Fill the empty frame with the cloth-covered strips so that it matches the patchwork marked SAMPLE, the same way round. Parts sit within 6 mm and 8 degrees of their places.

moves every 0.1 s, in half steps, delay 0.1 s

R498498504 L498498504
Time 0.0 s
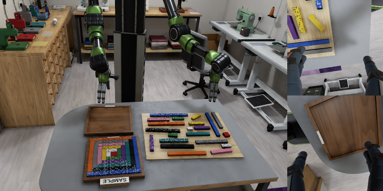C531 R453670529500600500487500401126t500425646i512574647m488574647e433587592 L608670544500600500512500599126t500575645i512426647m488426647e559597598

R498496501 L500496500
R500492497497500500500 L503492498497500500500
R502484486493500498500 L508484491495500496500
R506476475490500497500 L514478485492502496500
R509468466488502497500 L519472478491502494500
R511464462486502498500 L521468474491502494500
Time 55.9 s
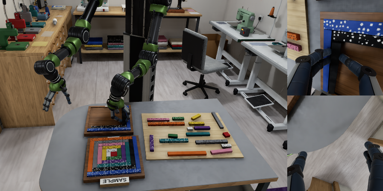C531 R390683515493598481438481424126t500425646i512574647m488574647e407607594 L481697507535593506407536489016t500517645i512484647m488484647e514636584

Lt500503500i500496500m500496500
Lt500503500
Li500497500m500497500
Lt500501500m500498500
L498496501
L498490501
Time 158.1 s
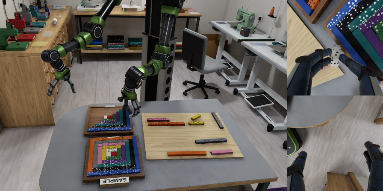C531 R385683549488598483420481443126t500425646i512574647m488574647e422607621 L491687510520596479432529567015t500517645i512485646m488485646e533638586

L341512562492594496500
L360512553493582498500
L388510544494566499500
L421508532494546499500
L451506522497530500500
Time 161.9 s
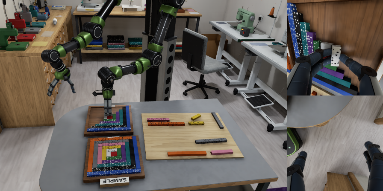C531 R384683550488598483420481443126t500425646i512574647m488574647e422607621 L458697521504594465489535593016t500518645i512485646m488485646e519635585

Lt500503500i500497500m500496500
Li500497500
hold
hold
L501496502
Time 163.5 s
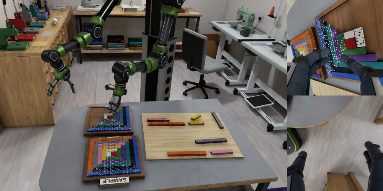C531 R384683549488598483420481443126t500425646i512574647m488574647e422607621 L470684509474584452526554580024t500522646i512480646m488480646e530639591

L663502497489596456500
L668504503494594452500
L672506512500590450500
L672506525505582451500
L669504538512574453500
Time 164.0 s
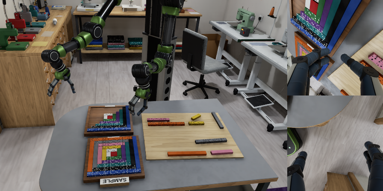C531 R385683549488598483420481443126t500425646i512574647m488574647e422607621 L502684507469588465581544539025t500522646i512479646m488480646e539641599

L664504551520566457500
L663504563527562462500
L660504569529558468500
L659502568525560473500
L661506557519566478500
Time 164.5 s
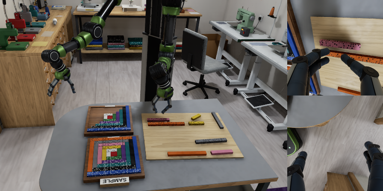C531 R385683549488598483420481443126t500425646i512574647m488574647e422607621 L535686517483598489598517499025t500522646i512479646m488480646e544642607

L660508542511572482500
L656514527504574482500
L647518519498574484500
L638522513495572486500
L623524510492566489500
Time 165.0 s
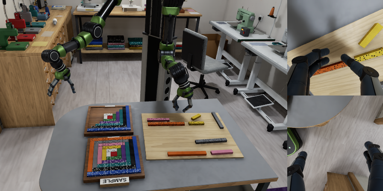C531 R385683550488598483420481443126t500425646i512574647m488574647e422607621 L566688526493600503589508454025t500522646i512479646m488480646e543642617

L603524507491556492500
L581522504492544493500
L558516504494532495500
L537510502495520496500
L520504503
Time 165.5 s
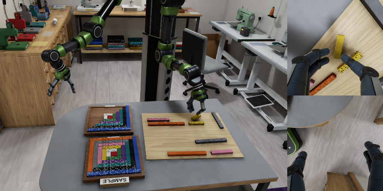C531 R385683549488598483420481443126t500425646i512574647m488574647e422607621 L586692527499600501566502425025t500522646i512479646m488480646e541642619

hold
L504500502
hold
hold
L500510503500498500500
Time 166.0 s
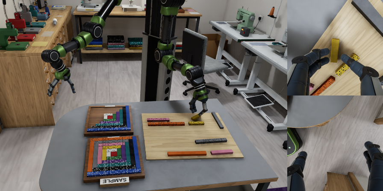C531 R385683549488598483420481443126t500425646i512574647m488574647e422607621 L588693527500600500563500422025t500522646i512479646m488480646e540642619

L498520504502496499500
L498530504502494499500
L498532504
L500528503
L500520503
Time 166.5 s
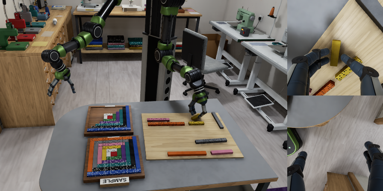C531 R385683549488598483420481443126t500425646i512574647m488574647e422607621 L588698527500600500565500424025t500522646i512479646m488480646e540642619

L500512503
hold
hold
L501500502
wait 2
Lt500495500i500504500m500504500
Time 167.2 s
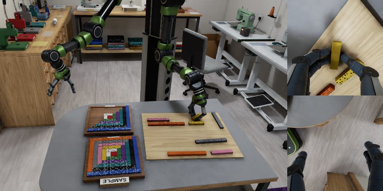C531 R385683549488598483420481443126t500425646i512574647m488574647e422607621 L588700527500600500565500424025t500522646i512479646m488480646e540642619

hold
Lt500495500m500504500
Lt500495500i500504500m500504500
Lt500499500i500504500m500499500
Lt500498499i500501500m500501500
Lt500495498i500502499m500503499
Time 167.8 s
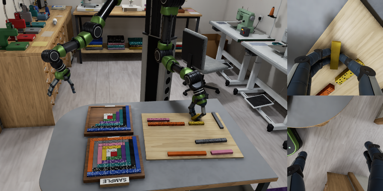C531 R385683549488598483420481443126t500425646i512574647m488574647e422607621 L588700527500600500565500424017t500517646i512483647m488483647e540642619

Lt500491497i500504498m500507498
L500498503t500491497i500506498
L500494503i500507498m500508498
L500490503
L500484503
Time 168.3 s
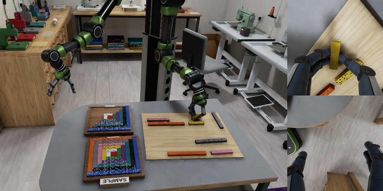C531 R385683549488598483420481443126t500425646i512574647m488574647e422607621 L588700527500600500565500424015t500515645i512483646m488483647e540642619

L497474502500498500500
L491460502500494500500
L480452500501484502500
L463450498501470502500
L441454495502452503500
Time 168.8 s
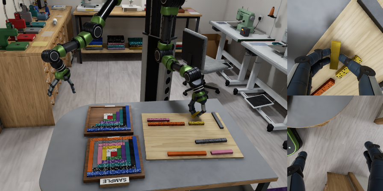C531 R385683549488598483420481443126t500425646i512574647m488574647e422607621 L587695527500600500567500426015t500516645i512483646m488483647e540642619

L418462492502434506500
L397468483500418507500
L379478473497406510500
L367484457490400513500
L359490439480400517500
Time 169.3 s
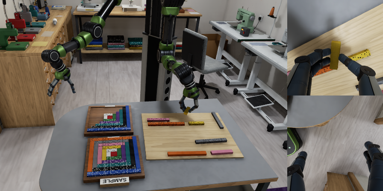C531 R385683550488598483420481443126t500425646i512574647m488574647e422607621 L570688524496600500592504462015t500516645i512483646m488483647e543642616

L356492426471406522500
L356494416466412528500
L354496420467412535500
L353496428468410544500
L352496444475406549500
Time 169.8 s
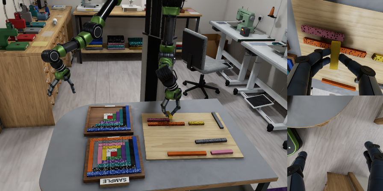C531 R385683549488598483420481443126t500425646i512574647m488574647e422607621 L542686509488596476596518522015t500516645i512483646m488483647e543642604

L354496460483402553500
L358496475491400554500
L364494485497398555500
L368494497504398552500
L372494507510398550500
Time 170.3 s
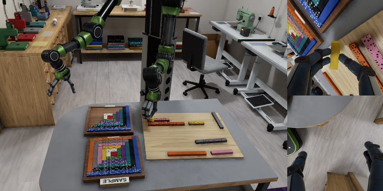C531 R385683549488598483420481443126t500425646i512574647m488574647e422607621 L513685500482586452552550570015t500516645i512483646m488483647e540641596

L376496519519396546500
L382498529525396539500
L385502540530396530500
L390504550534396522500
L394506555536394511500
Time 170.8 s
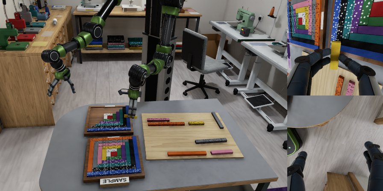C531 R385683549488598483420481443126t500425646i512574647m488574647e422607621 L490685503493587452479546586015t500516645i512483646m488483647e535640591

L398508557536394501500
L400510550531394494500
L399510539524392489500
L398510524516392488500
L397510513510394490500
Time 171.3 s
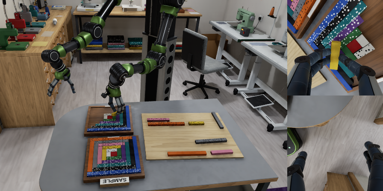C531 R384683549488598483420481443126t500425646i512574647m488574647e422607621 L470687513520595476424530557015t500516645i512483646m488483647e524636584

L402510504504402492500
L412510499502414496500m500508497
L430508497500432497500
L450506497499452498500
L470504500497470500500
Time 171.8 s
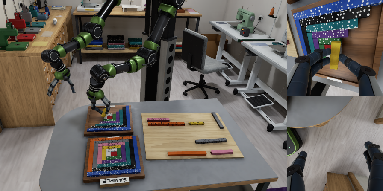C531 R384683549488598483420481443126t500425646i512574647m488574647e422607621 L452690514535594500406535502015t500516645i512483646m488484647e510629576

hold
L496500501498494501500
hold
hold
L501498502
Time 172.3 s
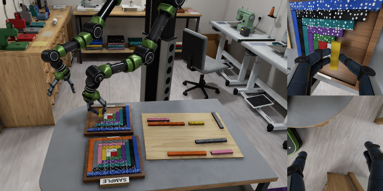C531 R384683549488598483420481443126t500425646i512574647m488574647e422607621 L448690513535594503407535489015t500516645i512483646m488484647e507627574

L501500502
L501514502500502500500
L500530500
L500536500
L502534499
L508520497
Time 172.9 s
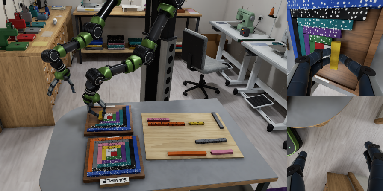C531 R384683549488598483420481443126t500425646i512574647m488574647e422607621 L448695513535594503407535490015t500516645i512483646m488484647e507626574

L512510493
hold
hold
L502500503
L498500504
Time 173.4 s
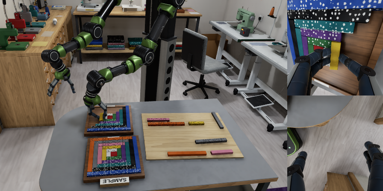C531 R384683550488598483420481443126t500425646i512574647m488574647e422607621 L449697512535594503407535490015t500516645i512483646m488484646e507626573

hold
hold
hold
hold
Lt500496498i500504498m500505498
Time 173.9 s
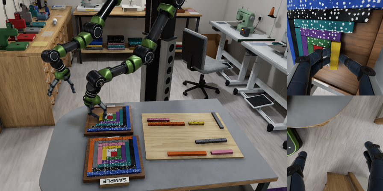C531 R384683549488598483420481443126t500425646i512574647m488574647e422607621 L449697512535594503407535490015t500516645i512483646m488483647e507626573

Lt500499500i500501500m500501500
Lt500501500i500499500m500499500
Lt500502500i500497500m500497500
Lt500503500i500496500m500496500
hold
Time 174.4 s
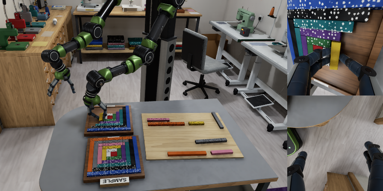C531 R384683549488598483420481443126t500425646i512574647m488574647e422607621 L449697512535594503407535490019t500518646i512482647m488482646e507626573

Lt500502500i500499500m500497500
Lm500499500
L501494502
L501488502t500501500m500501500
L506478501t500502500
L516466501501498502500
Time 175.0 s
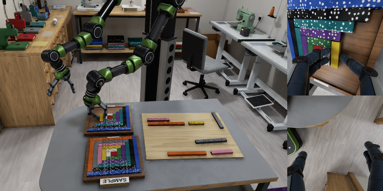C531 R384683549488598483420481443126t500425646i512574647m488574647e422607621 L449697512535594503407535490024t500520646i512480647m488479647e507626573

L534458502501492502500t500501500
L561456501501486504500
L592460503499478506500
L626466500499468508500
L653474500497460510500
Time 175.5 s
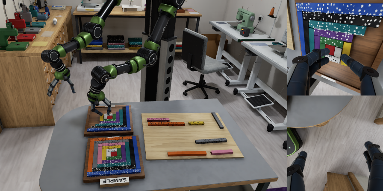C531 R384683549488598483420481443126t500425646i512574647m488574647e422607621 L456690512532594505407533485025t500522646i512480647m488480646e513630576

L671482501496454511500
L681488501496450511500
L686492500496446511500
L687496502493442510500
L687498502492440509500
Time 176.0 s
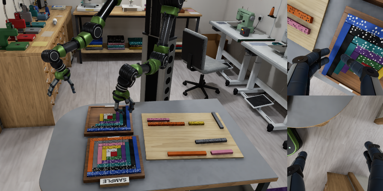C531 R385683549488598483420481443126t500425646i512574647m488574647e422607621 L488686512522597512414525456025t500522646i512480647m488480646e533639589

L688498503492438509500
L688498503490436507500
L687500502490434507500
L687504502489432506500
L687508502488432504500
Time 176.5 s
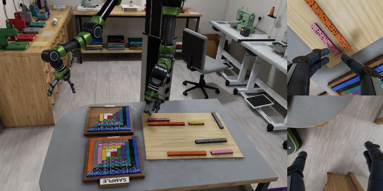C531 R385683549488598483420481443126t500425646i512574647m488574647e422607621 L525686512509599513438516423025t500522646i512480647m488480646e543642603

L688514503487430502500
L685518503487432502500
L682522502487434500500
L670524502487440500500
L650524502489448498500
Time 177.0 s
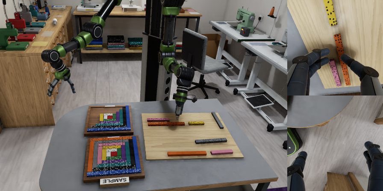C531 R385683549488598483420481443126t500425646i512574647m488574647e422607621 L561688512500600507480507402025t500522646i512480647m488480646e545642608

L622522503490458497500
L588516501493470498500
L557512502495480496500
L531506501
hold
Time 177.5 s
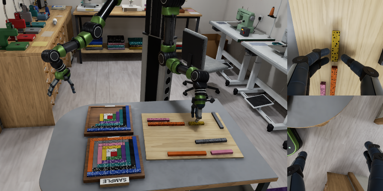C531 R385683549488598483420481443126t500425646i512574647m488574647e422607621 L584692511499600501507501400025t500522646i512480647m488480646e546642606

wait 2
L500498503500500500500
hold
L498506504
L498518504
L498528504
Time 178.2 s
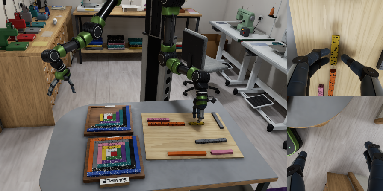C531 R385683549488598483420481443126t500425646i512574647m488574647e422607621 L586693511500600500510500400025t500522646i512480647m488480646e546642606

L498534504
L500530503
L500524503
hold
L500506503
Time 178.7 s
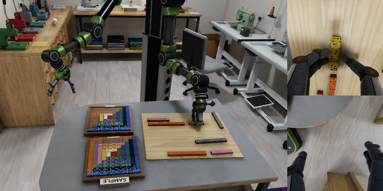C531 R385683549488598483420481443126t500425646i512574647m488574647e422607621 L586699512500600500509501400025t500522646i512480647m488480646e546642607

hold
hold
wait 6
Lt500495500i500505500m500505500
hold
L500498503t500495500i500505500
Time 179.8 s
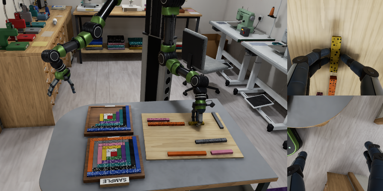C531 R385683549488598483420481443126t500425646i512574647m488574647e422607621 L586700512500600500509500400024t500521646i512480647m488480647e546642607

Lt500495500i500505500m500505500
Lt500498499i500502499m500501499
Lt500495497i500504498m500504498
Lt500492496i500506497m500506497
Lt500491497
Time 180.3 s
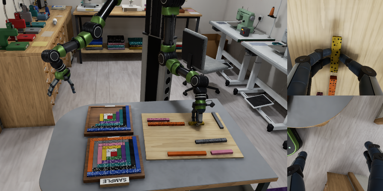C531 R385683549488598483420481443126t500425646i512574647m488574647e422607621 L585700512500600500509500400016t500517645i512484646m488484646e546642607

L500496503
L500494503i500506498
L500490503
L500486503
L495478504500504500500
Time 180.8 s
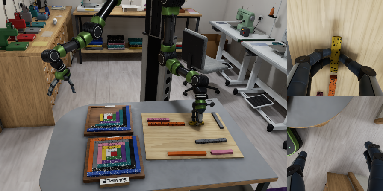C531 R385683549488598483420481443126t500425646i512574647m488574647e422607621 L585699512500600500509500400015t500516645i512484646m488484646e546642607

L486464505500510500500
L469452506502522499500
L442448509504540499500
L411452512507560500500
L382460516509582498500
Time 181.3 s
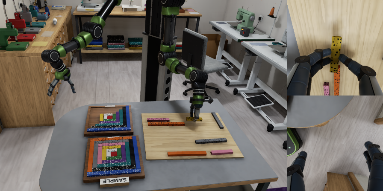C531 R385683549488598483420481443126t500425646i512574647m488574647e422607621 L580692513501600502496502400015t500516645i512484646m488484646e545642608

L358468517510598497500
L342478519512610496500
L336486521511618494500
L334492523512620493500
L332496524510622493500
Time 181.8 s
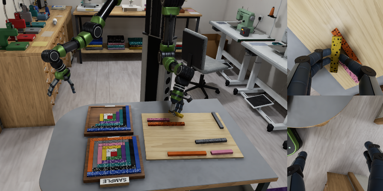C531 R385683549488598483420481443126t500425646i512574647m488574647e422607621 L551687516508599507434510426015t500516645i512484646m488484646e544642610

L332498524508622491500
L332498524506622491500
L332498524504622489500
L331500525502622489500
L328502525499622488500
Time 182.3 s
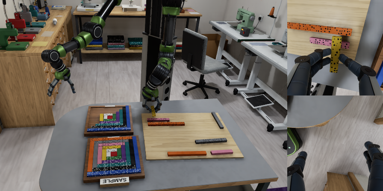C531 R385683549488598483420481443126t500425646i512574647m488574647e422607621 L519687520520598500402520499015t500516645i512484646m488484646e543642605

L327504526497622490500
L325506527494622489500
L323508528493620490500
L323510528491618492500
L332512527491610494500
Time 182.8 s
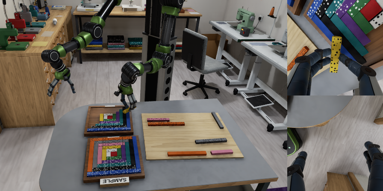C531 R385683549488598483420481443126t500425646i512574647m488574647e422607621 L485688524520596479435529570015t500516645i512484646m488484646e535641596

L352512524492596496500
L380510520493578498500
L415506514494556499500
L446504511496536501500
hold
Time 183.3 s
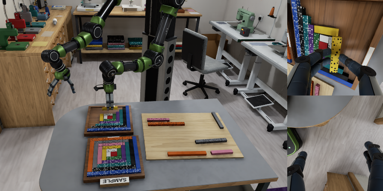C531 R384683549488598483420481443126t500425646i512574647m488574647e422607621 L459691527506594466485535593015t500516645i512484646m488484646e522637589

hold
hold
hold
L500514500
L500528500500500503500
L500536500
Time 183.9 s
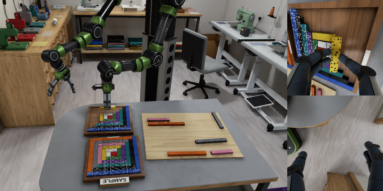C531 R384683550488598483420481443126t500425646i512574647m488574647e422607621 L457691528504594465490535593015t500516645i512484646m488484646e520637589

L503532500
L506520495
L512510489
hold
hold
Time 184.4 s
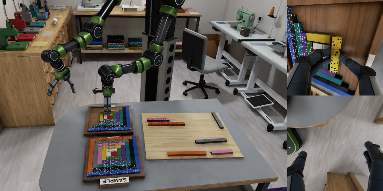C531 R384683549488598483420481443126t500425646i512574647m488574647e422607621 L457697527503594465489535593015t500516645i512484646m488484646e521637589

L503500500
L500500503
hold
hold
L500500503
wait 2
Lt500496499i500504499m500503499
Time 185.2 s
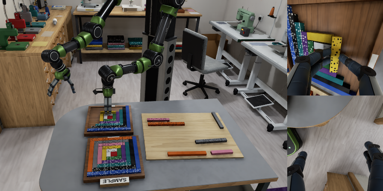C531 R384683549488598483420481443126t500425646i512574647m488574647e422607621 L457697526503593465489536593015t500516645i512484646m488484646e521637589

Lt500501500i500501500m500501500
Lt500502500i500498500m500498500
Lt500503500i500497500m500497500
Li500497500m500497500
L501498502
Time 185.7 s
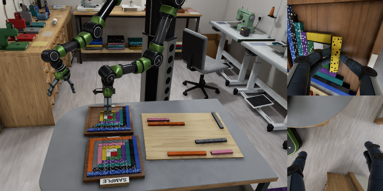C531 R384683550488598483420481443126t500425646i512574647m488574647e422607621 L457697526503593465489536593020t500519645i512482646m488482646e521637589

Li500498500m500498500
Li500499500m500499500
L501494502t500502500
L501486502
L507476500500496500500
L514464495500490500500
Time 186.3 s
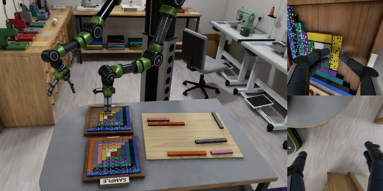C531 R384683549488598483420481443126t500425646i512574647m488574647e422607621 L457696526503593465489535593024t500521645i512480646m488480646e521637589

L532458486502478499500
L555456473503464500500
L583460460506444501500
L612468446507426502500
L632474435508410504500
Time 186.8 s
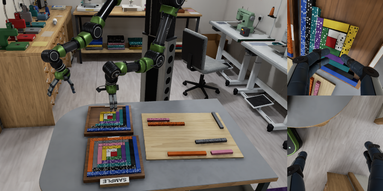C531 R384683550488598483420481443126t500425646i512574647m488574647e422607621 L467688521510594468469534589024t500521645i512480646m488480646e524637588

L647482429509400506500
L653488424508396507500
L658492423506394508500
L659494422504392509500
L660496424504392509500
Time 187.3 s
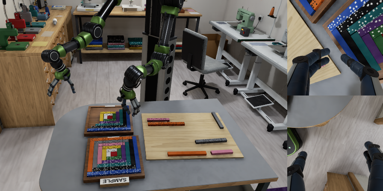C531 R385683549488598483420481443126t500425646i512574647m488574647e422607621 L496686507522596485418526550024t500521645i512480646m488480646e532638585

L660498424503392510500
L660498424500394510500
L660496424498394511500
L660496424496396511500
L660496424494398509500
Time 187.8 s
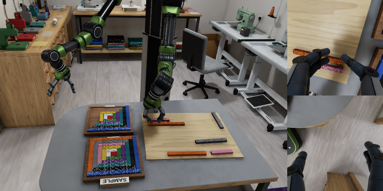C531 R385683549488598483420481443126t500425646i512574647m488574647e422607621 L527686492518598504403518481024t500521645i512480646m488480646e541637580

L662496425493400508500
L662498425490402507500
L662502425490402507500
L662506425489404506500
L662510425488406504500
